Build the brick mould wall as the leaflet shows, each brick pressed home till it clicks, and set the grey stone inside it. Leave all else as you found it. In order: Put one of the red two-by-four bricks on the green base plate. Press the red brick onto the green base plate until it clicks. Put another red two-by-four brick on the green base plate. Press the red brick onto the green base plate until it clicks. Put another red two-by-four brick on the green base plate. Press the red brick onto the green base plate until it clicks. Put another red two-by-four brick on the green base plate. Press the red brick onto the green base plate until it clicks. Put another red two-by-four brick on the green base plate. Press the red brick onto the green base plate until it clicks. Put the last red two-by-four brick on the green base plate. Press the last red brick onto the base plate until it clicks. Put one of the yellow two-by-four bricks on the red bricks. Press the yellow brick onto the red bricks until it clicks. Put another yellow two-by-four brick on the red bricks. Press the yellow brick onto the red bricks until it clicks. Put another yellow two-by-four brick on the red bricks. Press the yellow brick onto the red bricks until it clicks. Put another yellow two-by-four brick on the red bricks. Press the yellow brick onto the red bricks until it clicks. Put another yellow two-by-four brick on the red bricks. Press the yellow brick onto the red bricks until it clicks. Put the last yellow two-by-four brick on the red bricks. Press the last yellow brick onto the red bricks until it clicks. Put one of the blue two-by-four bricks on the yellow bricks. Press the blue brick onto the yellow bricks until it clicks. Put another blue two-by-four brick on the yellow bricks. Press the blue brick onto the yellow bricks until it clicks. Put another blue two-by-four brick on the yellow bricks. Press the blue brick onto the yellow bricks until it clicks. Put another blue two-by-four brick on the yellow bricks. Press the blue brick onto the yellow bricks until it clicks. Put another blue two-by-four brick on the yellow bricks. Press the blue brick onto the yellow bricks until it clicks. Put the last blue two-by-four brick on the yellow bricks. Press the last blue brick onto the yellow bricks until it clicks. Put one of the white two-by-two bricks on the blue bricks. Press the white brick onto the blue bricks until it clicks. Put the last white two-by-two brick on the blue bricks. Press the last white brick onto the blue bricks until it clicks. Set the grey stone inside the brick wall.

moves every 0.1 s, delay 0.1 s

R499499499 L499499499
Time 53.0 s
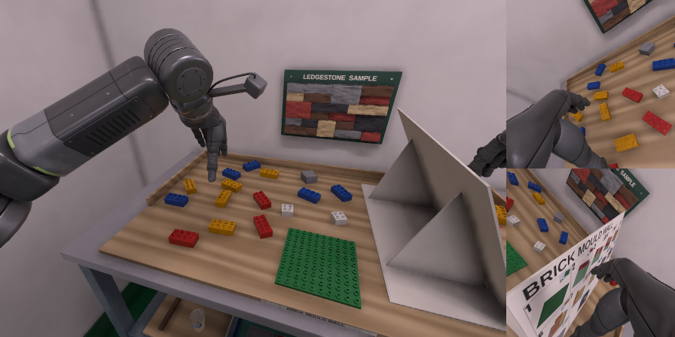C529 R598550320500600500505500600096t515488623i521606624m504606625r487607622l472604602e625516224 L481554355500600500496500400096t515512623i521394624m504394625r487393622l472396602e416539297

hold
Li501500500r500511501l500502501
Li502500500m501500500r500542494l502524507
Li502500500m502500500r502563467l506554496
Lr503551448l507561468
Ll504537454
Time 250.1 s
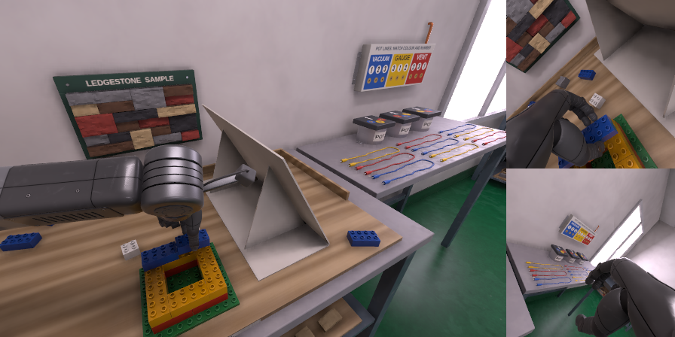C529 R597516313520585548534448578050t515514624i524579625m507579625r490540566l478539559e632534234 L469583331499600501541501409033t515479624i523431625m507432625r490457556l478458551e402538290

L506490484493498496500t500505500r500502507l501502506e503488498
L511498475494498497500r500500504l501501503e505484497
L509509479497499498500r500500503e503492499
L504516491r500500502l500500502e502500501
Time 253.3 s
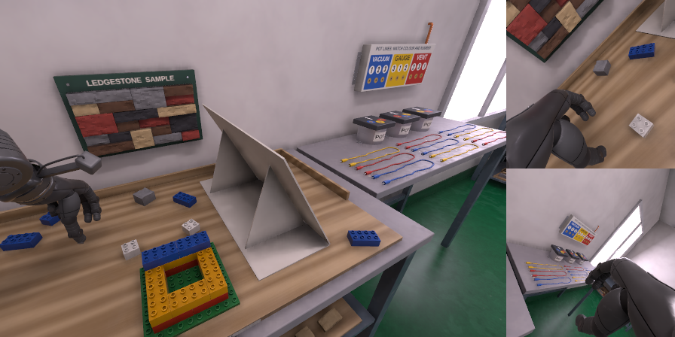C529 R597516312520585548534448578050t515514624i524579625m507579625r490540566l478539559e632534234 L410581336502600496527495404050t515486624i524421625m506420625r490460566l479461559e369548255

L433503513503506501500
L434503512502506501500e494505484
L433504512502505501500e496502490
L435505512502505501500e499501496
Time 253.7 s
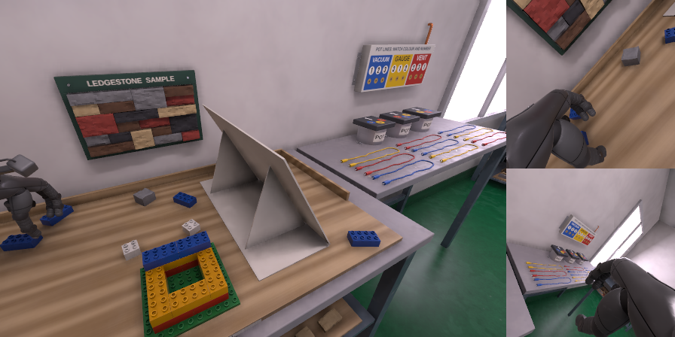C529 R597516313520585548534448578050t515514624i524579625m507579625r490540566l478539559e632534234 L386583341501600498519498402050t515486624i524421625m506420625r490460566l479461559e366553246

L450509510502504501500
L466510507
L483507503
hold
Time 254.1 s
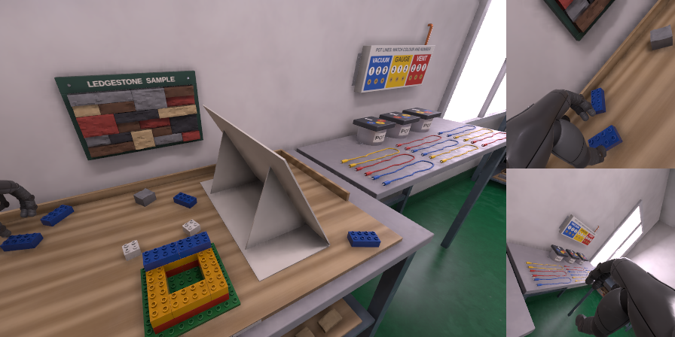C529 R597516313520585548533448578050t515514624i524579625m507579625r490540566l478539559e632534234 L364587346501600500514500401050t515486624i524421625m506420625r490460566l479461559e366554245

hold
L502499499
hold
hold
hold
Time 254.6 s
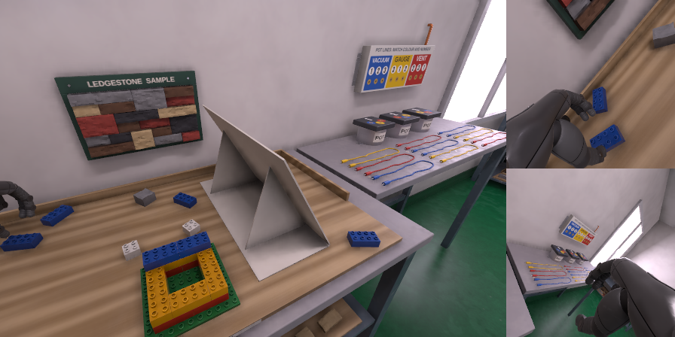C529 R597516313520585548534448578050t515514624i524579625m507579625r490540566l478539559e632534234 L364587346500600500514500401050t515486624i524421625m506420625r490460566l479461559e366554245

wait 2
L500510496t500496500i500505500m500505500
L498521492
L498526493t500496500m500505500
L499521497t500496500i500504500m500505500
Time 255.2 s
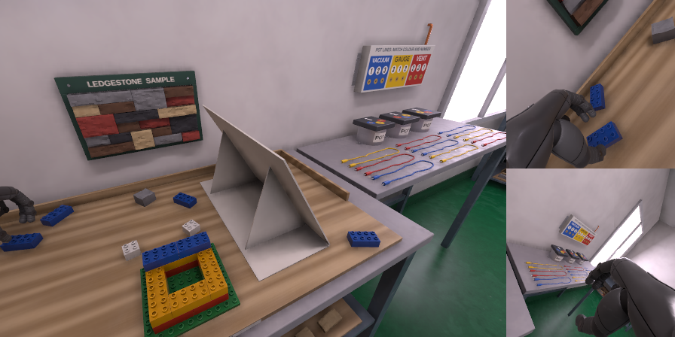C529 R597517313520585548534448578050t515514624i524579625m507579625r490540566l478539559e632534234 L363591345500600500514500401044t515483625i524424625m506424625r490460566l479461559e365555244

L501513499t500496500i500504500m500505500
L501506499t500496500i500504500m500505500
Lt499495500i500504500m500505500
Lt499495500i500504500m500505500
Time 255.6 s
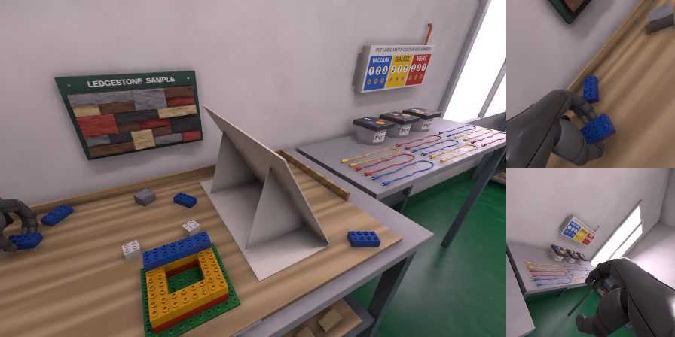C529 R597516313520585548534448578050t515514624i524579625m507579625r490540566l478539559e632534234 L363598344500600500514500401034t516479625i524429625m506430625r490460566l479461559e365556242

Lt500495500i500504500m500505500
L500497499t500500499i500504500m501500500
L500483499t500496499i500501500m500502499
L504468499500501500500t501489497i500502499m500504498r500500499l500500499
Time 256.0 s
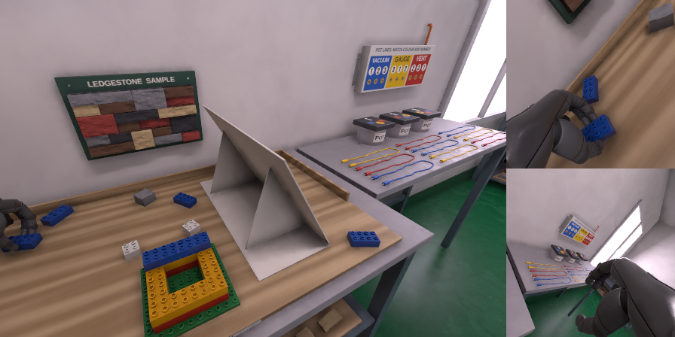C529 R597517313520585548534448578050t515514624i524579625m507579625r490540566l478539559e632534234 L363598344500600500514500401029t515477625i524433625m506433626r490460566l479461559e365556242

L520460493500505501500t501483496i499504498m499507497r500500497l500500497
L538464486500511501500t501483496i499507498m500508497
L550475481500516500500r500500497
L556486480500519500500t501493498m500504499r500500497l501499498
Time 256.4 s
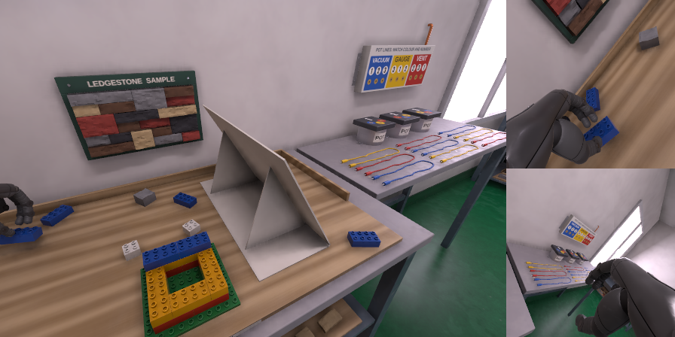C529 R597517313520585548534448578050t515514624i524579625m507579625r490540566l478539559e632534234 L370585342500600500507500400014t516466622i523436624m506438623r490460563l478461557e365555242

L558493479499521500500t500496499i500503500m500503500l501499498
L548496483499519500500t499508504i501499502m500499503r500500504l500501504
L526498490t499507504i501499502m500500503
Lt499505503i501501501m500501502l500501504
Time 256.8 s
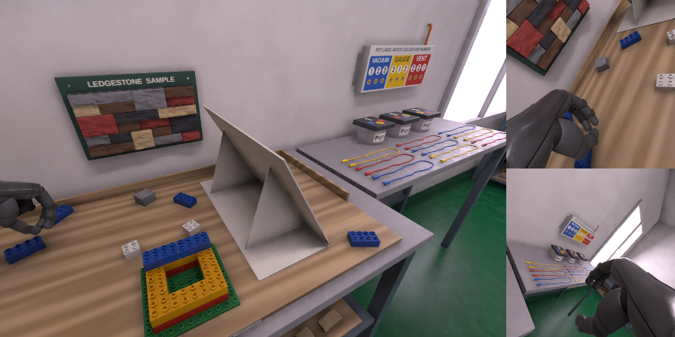C529 R597517313520585548534448578050t515514624i524579625m507579625r490540566l478539559e632534234 L391581334499600500481500402004t516460621i523440624m506442623r490460562l479460556e364555239

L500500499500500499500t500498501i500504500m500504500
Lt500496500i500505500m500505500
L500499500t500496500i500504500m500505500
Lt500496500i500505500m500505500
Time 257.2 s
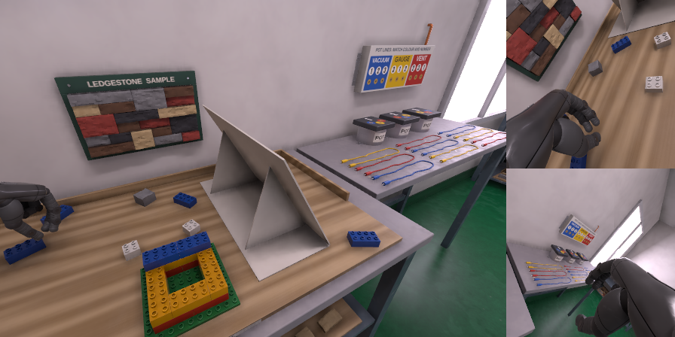C529 R597517313520585548534448578050t515514624i524579625m507579625r490540566l478539559e632534234 L393581333500600500478500402005t515463624i524442625m506444625r490460566l479461560e364555239

Lt500500501i500501500m500499500
L496500500500495500500t500508500i500492500m500489500
L489501502500488500500t500514500i500486500m500483500
L483501504500479500500t500518500i500483500m500481500
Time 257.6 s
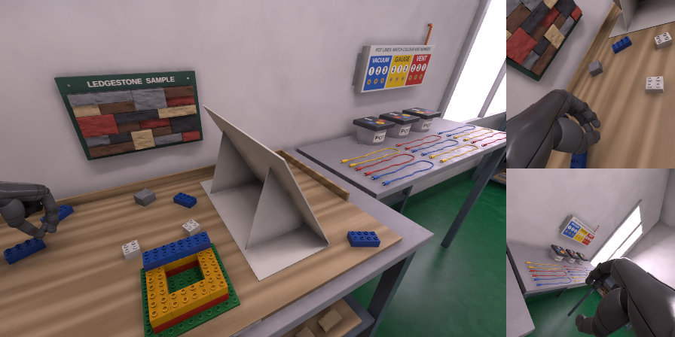C529 R597517313520585548534448578050t515514624i524579625m507579625r490540566l478539559e632534234 L393581333500600500480500402004t515463625i524443625m506444625r490460566l479461560e364555239

L480501506500473500500t500518500i500483500m500483500
L480502506500470500500
L481502506500468500500
L482502505500469501500
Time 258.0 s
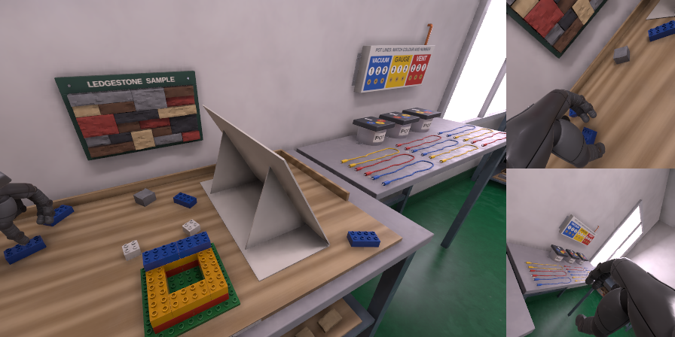C529 R597517313520585548534448578050t515514624i524579625m507579625r490540566l478539559e632534234 L385582336500600500515500401045t515483625i524423625m506423625r490460566l479461560e364555240

L482501505501468501500
L480503505501468500500
L480504506500468500500
L483507505500473500500
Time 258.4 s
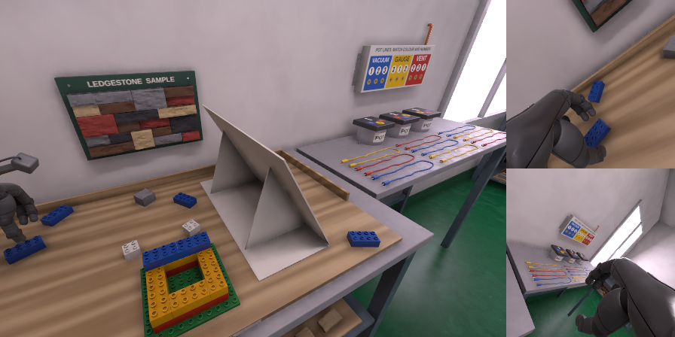C529 R597517313520585548534448578050t515514624i524579625m507579625r490540566l478539559e632534234 L377583338500600500555500417049t515485624i524421625m506421625r490460566l479461560e365555245

L489508504500480501500e504496513
L494507501500488501500
L498502500500495500500
hold
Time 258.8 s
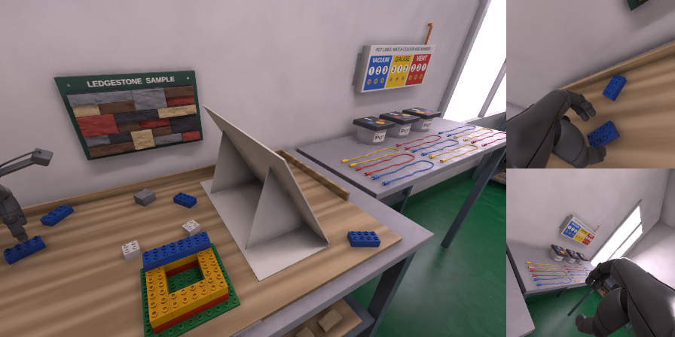C529 R597517313520585548534448578050t515514624i524579625m507579625r490540566l478539559e632534234 L372586340500600500578500437049t515485624i524421625m506421625r490460566l479461560e367554250

hold
L496511497500502500500t500498500i500501500m500501500
L493523495500504500500t500494500i500505500m500505500
L493527495
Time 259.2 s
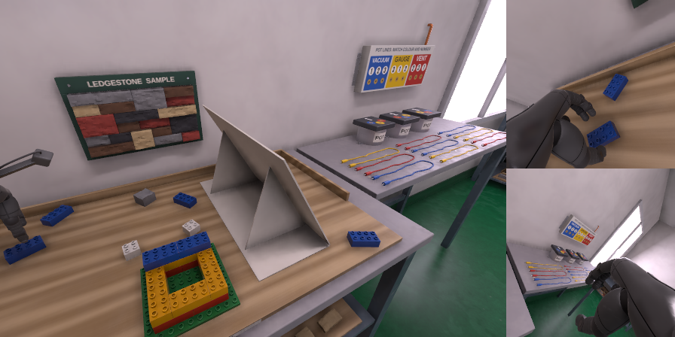C529 R597517313520585548534448578050t515514624i524579625m507579625r490540566l478539559e632534234 L371588340500600500578500437049t515485624i524421625m506421625r490460566l479461560e367554249

L497521498t500495500i500505500m500505500
L500513499t500496500i500505500m500505500
L501506499t500496500i500505500m500505500
Lt500496500i500505500m500505500
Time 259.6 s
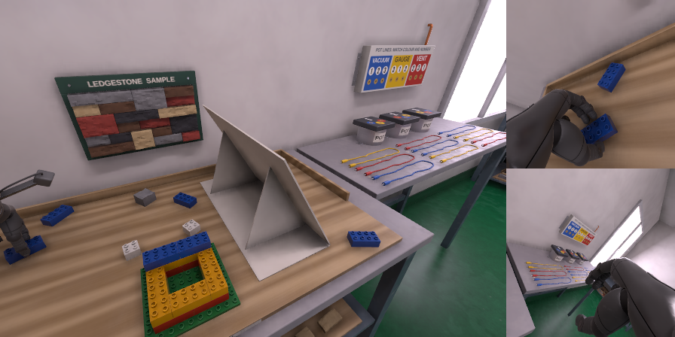C529 R597517313520585548534448578050t515514624i524579625m507579625r490540566l478539559e632534234 L369597339500600500576500435036t515479625i524427625m506427625r490460566l479461560e366556246

Lt500495500i500505500m500505500
Lt500495500i500505500m500505500
L500497500t500497499i499501499m500501499
L501484500t500491498i499503499m500503498r500500499l500499498
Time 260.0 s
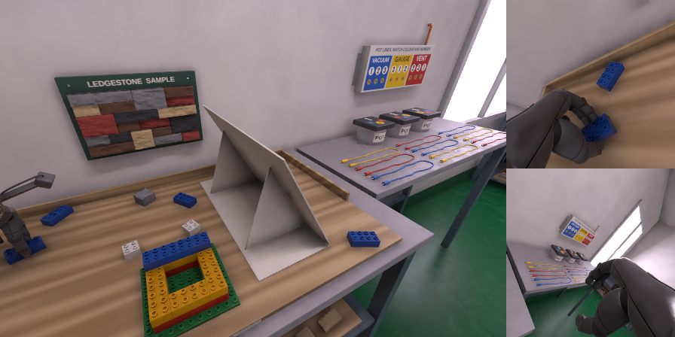C529 R597517313520585548534448578050t515514624i524579625m507579625r490540566l478539559e632534234 L369598339500600500576500435029t515476625i524432626m506432626r490460566l479461560e366557246

L503470499500501500500t501485496i499506498m500506497r500500497l501500497
L516462495500507500500t501484496i499508499m500507498l501500497
L530464489500514500500t501484496i499508498m500508498r500500497l501499497
L540474486500521500500r500500497l501499497
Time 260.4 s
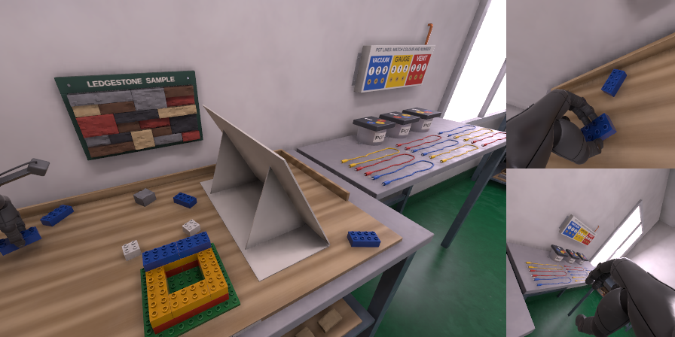C529 R597517313520585548534448578050t515514624i524579625m507579625r490540566l478539559e632534234 L372589338500600500574500433027t515474624i524432625m506432625r490460563l479461557e366555247

L544485485500525500500
L544493486500527500500r500500497l500500498
L543495486500527500500
L542496486500528500500r500499497l500500498
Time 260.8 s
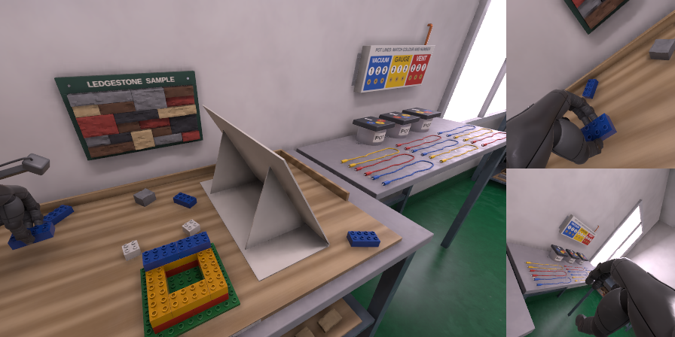C529 R597517313520585548534448578050t515514624i524579625m507579625r490540566l478539559e632534234 L388581333500600500549500413027t515474624i524433625m507433625r490460560l479460554e365555243

L541496486500529500500
L540496487500529500500
L538496488500529499500r500499499l500499499
L538497488499529499500e499496501
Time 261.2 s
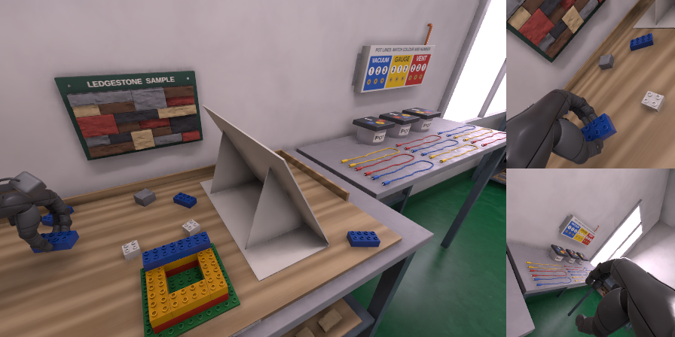C529 R597517313520585548534448578050t515514624i524579625m507579625r490540566l478539559e632534234 L405580327499600500511501401027t515474624i524433625m507433625r490459558l479460552e364555241

L538496488499529499500e500495503
L539495487500529500500r499499499l500499499
L538496487500529500500
L540497487500529500500
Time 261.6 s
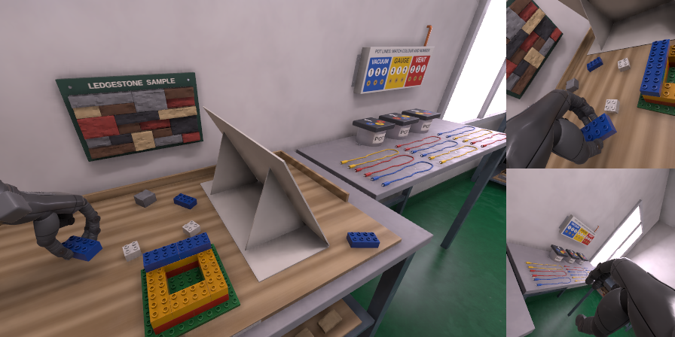C529 R597517313520585548534448578050t515514624i524579625m507579625r490540566l478539559e632534234 L420579323499600500470500405027t515474624i524433625m507433625r490458557l478459551e365554242

L541497487500529499500
L541496487500528499500
L543495486500527499500e507492521
L545497486500527500500
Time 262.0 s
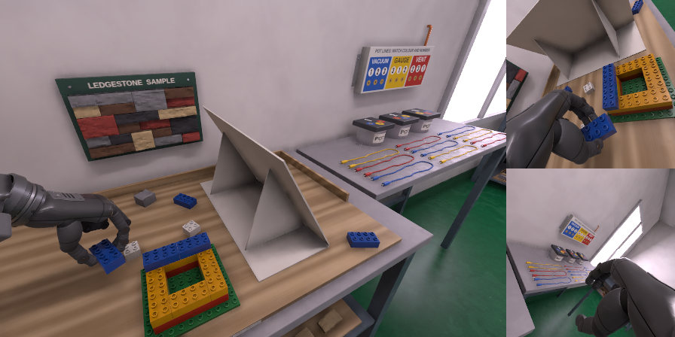C529 R597517313520585548534448578050t515514624i524579625m507579625r490540566l478539559e632534234 L437578317500600500435500424027t515474624i524433625m507433625r490458556l478458551e366553248

L545498485500525500500
L537503488500520500500
L526506491500514500500
L514505495499507499500
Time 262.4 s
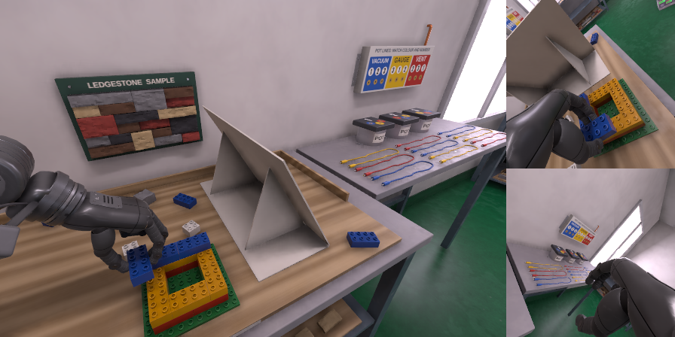C529 R597517313520585548534448578050t515514624i524579625m507579625r490540566l478539559e632534234 L454578312499600501413500450027t515474624i524433625m507433625r490458556l478458551e371550258

hold
L499500499500500499500
hold
hold
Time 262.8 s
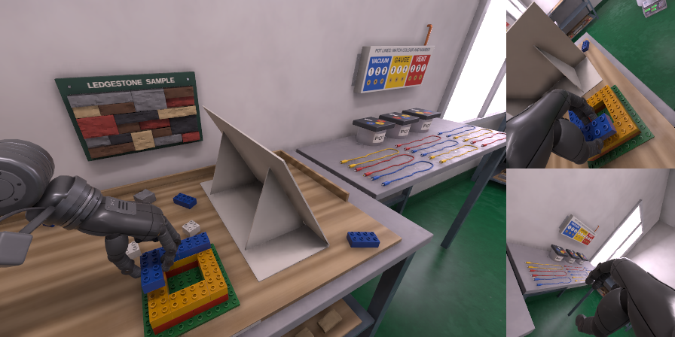C529 R597517313520585548534448578050t515514624i524579625m507579625r490540566l478539559e632534234 L457579311500600500410500456027t515474624i524433625m507433625r490458556l478458551e372551261

L498508500
L497517501
L497517501
L498511501
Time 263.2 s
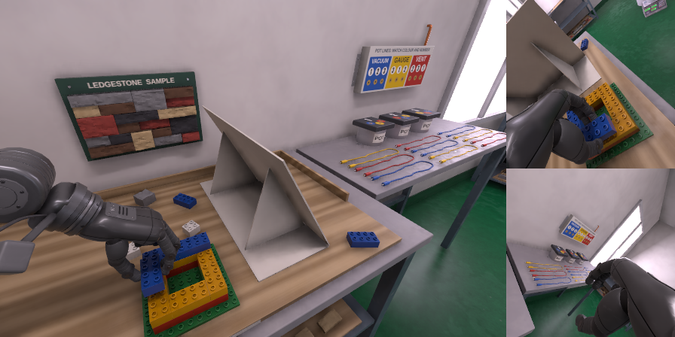C529 R597517313520585548534448578050t515514624i524579625m507579625r490540566l478539559e632534234 L457583311500600500410500456027t515474624i524433625m507433625r490458556l478458551e371552260

L499505501
L500504501
hold
hold
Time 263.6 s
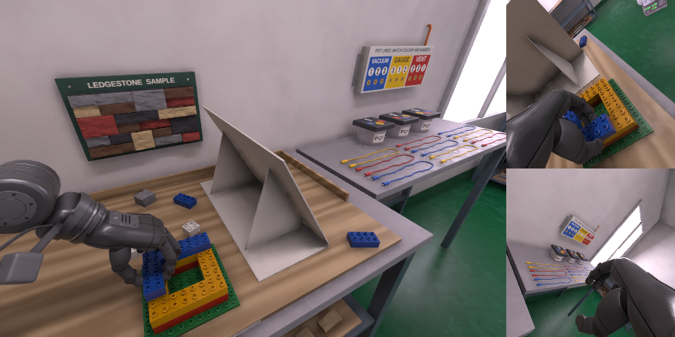C529 R597517313520585548534448578050t515514624i524579625m507579625r490540566l478539559e632534234 L456586312500600500410500456027t515475624i524433625m507433625r490458556l478458551e371553260

hold
L499499500
L499498500
L500499500
hold
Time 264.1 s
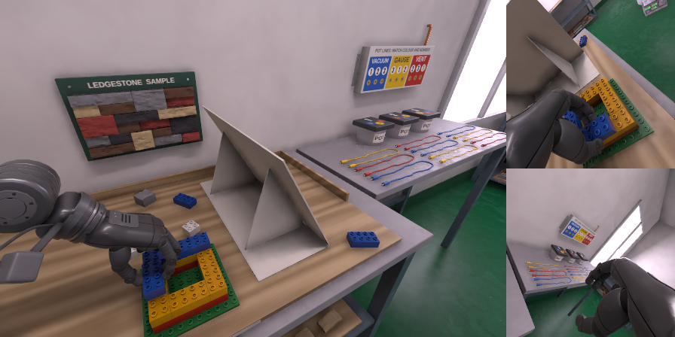C529 R597517313520585548534448578050t515514624i524579625m507579625r490540566l478539559e632534234 L456586312500600500410500456027t515475624i524433625m507433625r490458556l478458551e371553260

L501500499
L500501499
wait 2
Lt502488497i500505499m499506498
L500499499t501496499i500502499m500502499
Lt500501500i500499500m500499500
L500497499t500501500i500499500m500499500
L499492499t500502500i500498500m500498500
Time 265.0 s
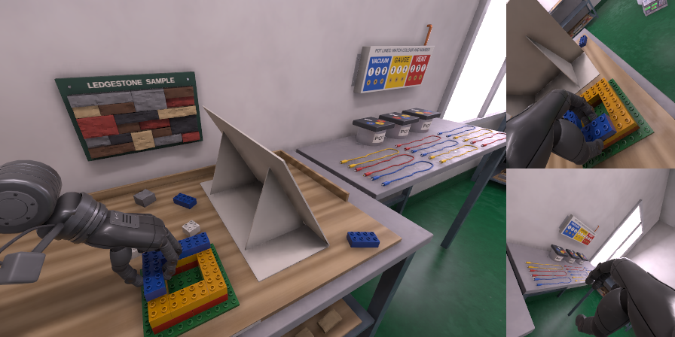C529 R597517313520585548534448578050t515514624i524579625m507579625r490540566l478539559e632534234 L456586312500600500410500456029t515476624i524432625m507432625r490458556l478458551e371553260

L499486499t500502500i500498500m500498500e502491501
L498482499499500503500t500505500i500494500m500494500r500501501l500501501e504488505
L495483497497500507500t500509500i500491500m500490500r501503503
L486490492496500507500t500507500r500501506l501502505
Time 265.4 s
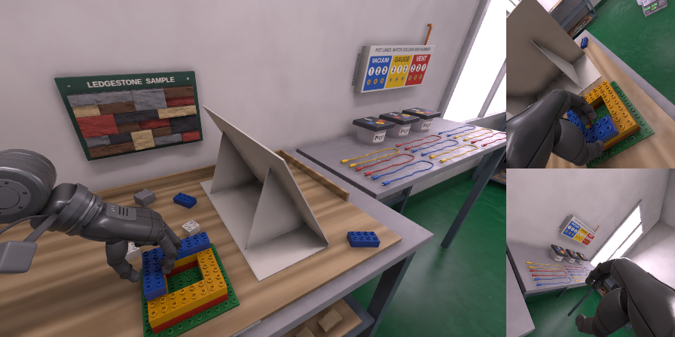C529 R597517313520585548534448578050t515514624i524579625m507579625r490540566l478539559e632534234 L456582311499600500410499456035t515478624i524429625m506429625r490458556l478458551e372550260

L477498488497500505500r500501505l501501503
L481509490499500503500i500498500m500499500l501501506
L491517495r500500502
L499521499r500500502l500501504
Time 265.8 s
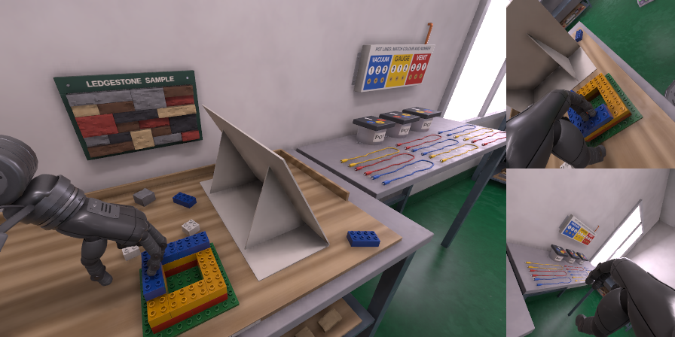C529 R597516313520585548534448578050t515514624i524579625m507579625r490540566l478539559e632534234 L449580308491600496411490456049t515485624i524421625m506421625r490460562l479460556e370550257

L499523499r500500502l500500502
L498522499r500500502
Lm500497503r500500502
Li500495502m500496503
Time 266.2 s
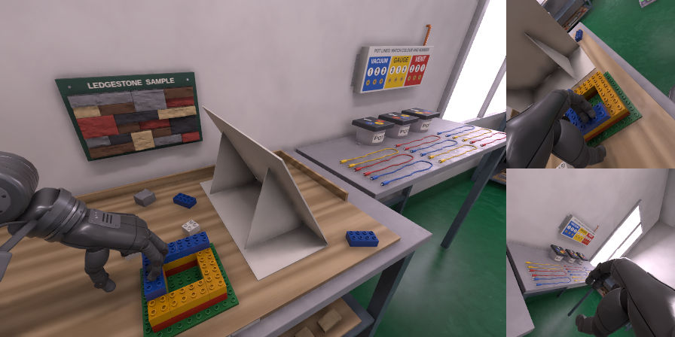C529 R597517313520585548534448578050t515514624i524579625m507579625r490540566l478539559e631534235 L449584309494600499411494456046t515486624i524425624m506424623r490460565l478461559e369552256

Li500494502m500495504
Li500493502m500494504
L496509499i500492502
L496490499i500491502m500493504
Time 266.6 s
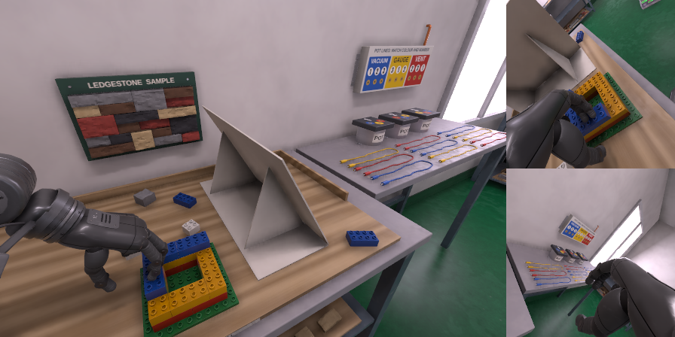C529 R597517313520585548534448578050t515514624i524579625m507579625r490540566l478539559e631534235 L449584309495600500410495456046t515486624i523425624m506424623r490460566l478461560e369552256

L498482508496499504500m501494504
L500484524499497502500i500497500e510487518
L500492541500493500500i500503499m500503499
L500497554501489499500i500504499m500504497
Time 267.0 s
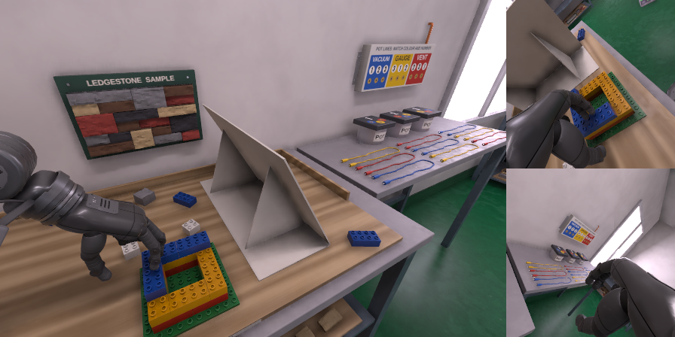C529 R597516313520585548534448578050t515514624i524579625m507579625r490540566l478539559e632534234 L449579311492600496411491455054t515486624i523416626m507416628r490460566l478461560e371549259

L499500563501486499500i500504499
L499500565502485499500m500501499
L499500564502484498500e522495528
L499499564503483498500e525495529
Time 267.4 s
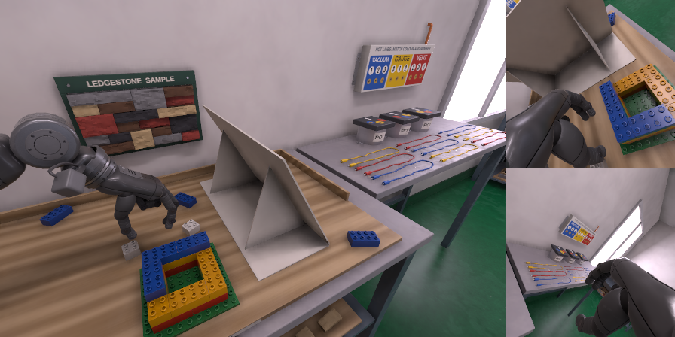C529 R597516313520585548534448578050t515514624i524579625m507579625r490540566l478539559e632534234 L449578335494600495420493440050t515486624i523420625m507420625r490460566l478461560e379548271

L499499564503482498500e527495528
L500500563503483498500e531497530
L499502565503484498500e535498530
L499506564503485499500e540501531
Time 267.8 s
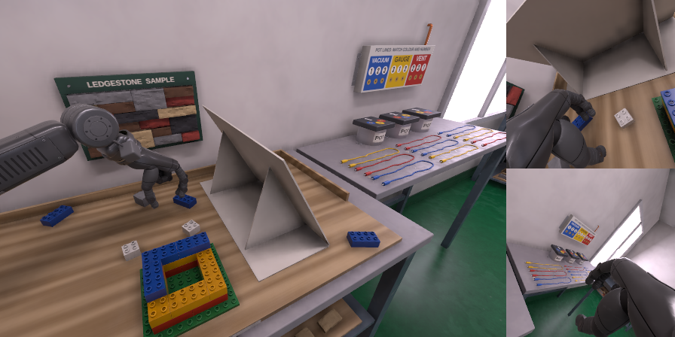C529 R597517313520585548534448578050t515514624i524579625m507579625r490540566l478539559e632534234 L449579358498600496434496425050t515486624i523421625m507420625r490460566l478461560e390546283

L499513554503487499500e536504526
L500520533503491500500
L499519516502494500500
L499511505
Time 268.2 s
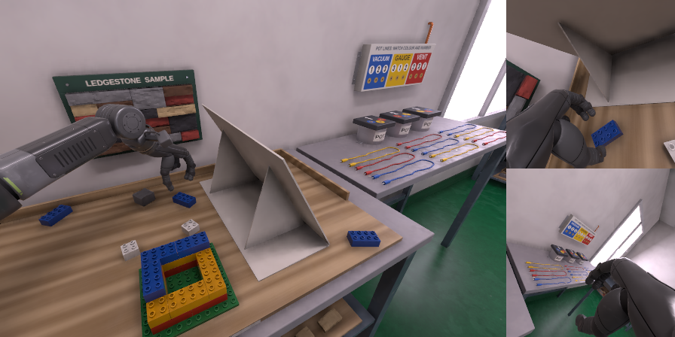C530 R597516312520585548534448578050t515514624i524579625m507579625r490540566l478539559e632534233 L449582381500600498450498414050t515486624i523421625m507420625r490460566l478461560e403547292

hold
hold
L499499499
hold
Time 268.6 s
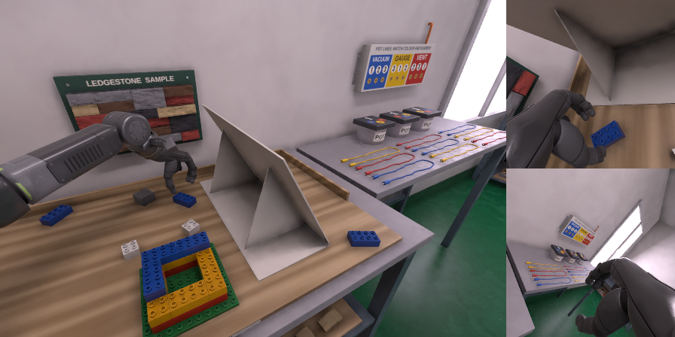C529 R597516312520585548534448578050t515514624i524579625m507579625r490540566l478539559e632534233 L449587384500600500453499412050t515486624i523421625m507420625r490460566l478461560e404548293

hold
L498499499
hold
hold
hold
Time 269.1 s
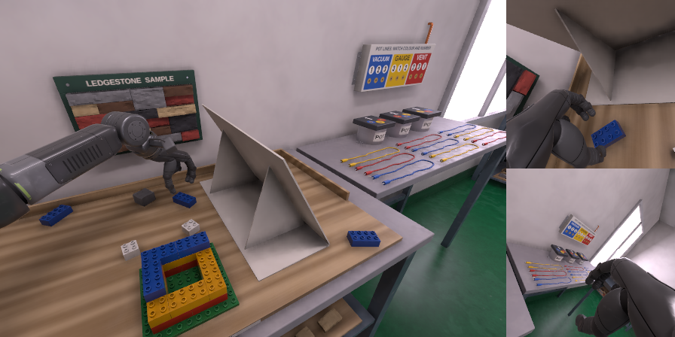C529 R597516312520585548534448578050t515514624i524579625m507579625r490540566l478539559e632534233 L448586384500600500453500412050t515486624i523421625m507420625r490460566l478461560e404548293

L499511498t500498500i500502500m500503500
L500522498501500499500t500495500i500505500m500505500
L500527498m500505500
L500522499t500496500i500504500m500505500
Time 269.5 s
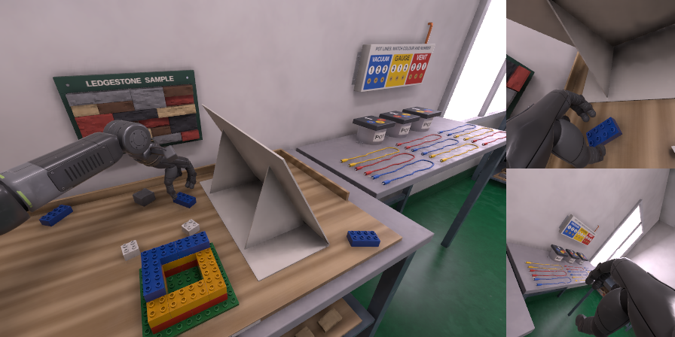C529 R597516312520585548534448578050t515514624i524579625m507579625r490540566l478539559e632534234 L448592384500600500453500412044t515483624i523424625m506424625r490460566l478461560e403551293

L499513499t500496500i500504500m500505500
L500506499t500496500i500504500m500505500
Lt500496500i500504500m500505500
Lt500496500i500504500m500505500
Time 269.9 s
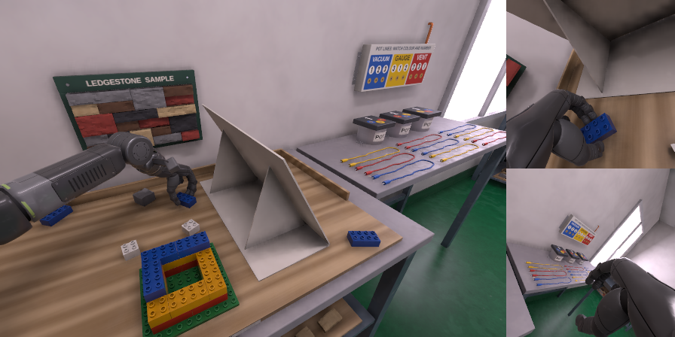C529 R597516312520585548534448578050t515514624i524579625m507579625r490540566l478539559e632534233 L449598384501600500453501412034t515478624i523429625m506430625r490460566l478461560e402554292

Lt500496500i500504500m500505500
L499497499t499500500i500504500m500501500
L499485499i500504500
L500471497500501500500t500494499i500501500m500503499
